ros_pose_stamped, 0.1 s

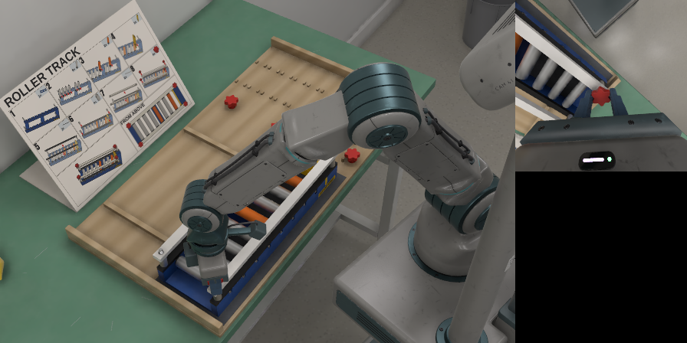R 311 387 944, 0 0 -100, -84 54 0, 31. Base. Camera -303 790 2088, 50 -42 -76, -68 -73 -4
pose: {position: {x: 0.3114, y: 0.3867, z: 0.9443}, orientation: {x: -0.481, y: 0.877, z: 0.002, w: 0.001}}
gripper: {position: 0.0314}
base: {forward: 0.0000, left: 0.0000, turn_left: 0.000}

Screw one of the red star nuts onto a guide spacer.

pose: {position: {x: 0.3115, y: 0.3860, z: 0.9431}, orientation: {x: -0.419, y: 0.908, z: 0.001, w: 0.001}}
gripper: {position: 0.0014}
